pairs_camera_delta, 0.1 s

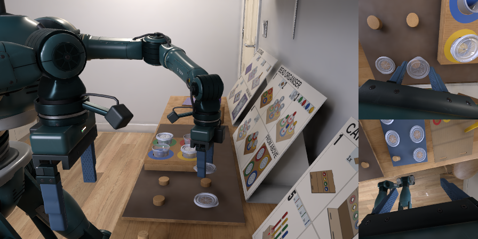R -154 113 470, 1 94 34, -7 34 -94, 110. L 67 122 811, 0 94 33, 36 -31 88, 55. Base. Camera 1240, 0 -94 -33

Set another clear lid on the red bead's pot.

R: position x=+0 y=+0 z=+0 | L: position x=-5 y=-40 z=+23 rotation rx=+0.1 ry=-18.6 rz=-5.8 grip=-6 | base forward=+0 left=+0 turn_left=+0.0
